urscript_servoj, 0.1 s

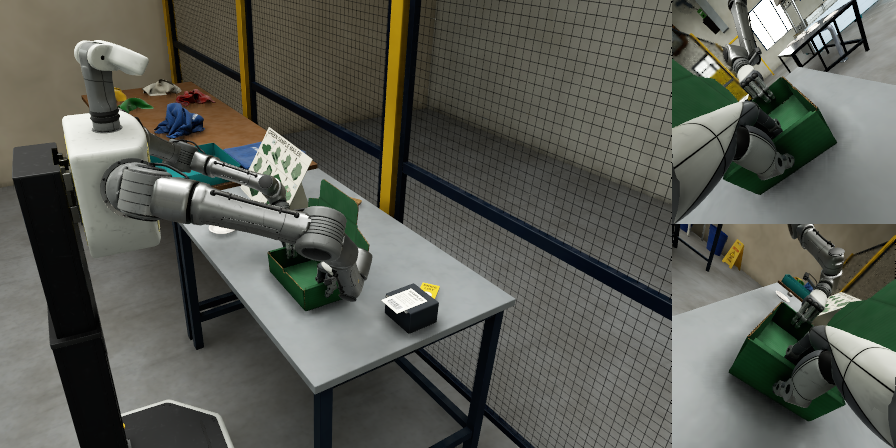R joints 70 43 -118 77 5 31 53, 587 -96 52, -1 20 -98, -7 98 20, 4, tips 16 38 134, 25 58 135, 7 58 134, -12 48 61. L joints 36 49 -54 95 99 -48 -61, 570 161 47, 3 -21 -98, -4 98 -21, 4, tips 17 -43 133, 24 -64 134, 7 -63 136, -12 -47 61. Torso joints 821. Base. Camera -28 -1387 1063, 39 79 -48, 90 -44 2
servoj([1.2221, 0.7544, -2.0550, 1.3464, 0.0862, 0.5475, 0.9194]) # right
rq_move(245) # right
set_thumb([0.016, 0.038, 0.134]) # right
set_index([0.025, 0.058, 0.135]) # right
set_middle([0.007, 0.058, 0.134]) # right
set_ring([-0.012, 0.048, 0.061]) # right
servoj([0.6292, 0.8506, -0.9341, 1.6559, 1.7315, -0.8362, -1.0586]) # left
rq_move(245) # left
set_thumb([0.017, -0.043, 0.133]) # left
set_index([0.024, -0.064, 0.134]) # left
set_middle([0.007, -0.063, 0.136]) # left
set_ring([-0.012, -0.047, 0.061]) # left
set_torso([0.821])
set_base([0.000, 0.000, 0.0000])

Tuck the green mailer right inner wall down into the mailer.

servoj([1.2097, 0.7487, -2.0498, 1.3305, 0.0942, 0.5590, 0.9167]) # right
rq_move(254) # right
set_thumb([0.018, 0.068, 0.121]) # right
set_index([0.023, 0.046, 0.129]) # right
set_middle([0.006, 0.047, 0.128]) # right
set_ring([-0.012, 0.047, 0.061]) # right
servoj([0.6238, 0.8407, -0.9325, 1.6351, 1.7461, -0.8405, -1.0690]) # left
rq_move(255) # left
set_thumb([0.018, -0.071, 0.119]) # left
set_index([0.024, -0.056, 0.132]) # left
set_middle([0.006, -0.049, 0.129]) # left
set_ring([-0.011, -0.047, 0.061]) # left
set_base([0.000, 0.000, 0.0002])
